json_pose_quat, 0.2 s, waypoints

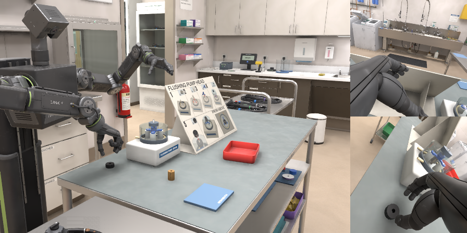R 404 -134 960, -1 2 -100, 57 82 1, 37, tips 13 14 104, 20 64 105, 5 64 105, -8 34 56, -18 32 50. L 455 301 1200, 26 -75 -61, -96 -23 -14, 81, tips 13 10 103, 18 -89 104, 3 -89 105, -11 -90 102, -24 -88 86. Base. Camera 898 -1101 1345, -25 94 -24, 97 26 1
{"right": {"position": [0.404, -0.134, 0.960], "rotation": [0.006, -0.297, -0.955, -0.008], "gripper": 0.037, "thumb": [0.013, 0.014, 0.104], "index": [0.020, 0.064, 0.105], "middle": [0.005, 0.064, 0.105], "ring": [-0.008, 0.034, 0.056], "little": [-0.018, 0.032, 0.050]}, "left": {"position": [0.455, 0.301, 1.200], "rotation": [0.223, 0.684, -0.581, 0.381], "gripper": 0.081, "thumb": [0.013, 0.010, 0.103], "index": [0.018, -0.089, 0.104], "middle": [0.003, -0.089, 0.105], "ring": [-0.011, -0.090, 0.102], "little": [-0.024, -0.088, 0.086]}, "base": [0.000, 0.000, 0.000]}

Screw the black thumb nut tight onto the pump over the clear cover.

{"right": {"position": [0.403, -0.134, 0.953], "rotation": [0.002, -0.282, -0.959, -0.002], "ring": [-0.009, 0.035, 0.055]}, "left": {"rotation": [0.222, 0.684, -0.581, 0.381]}}
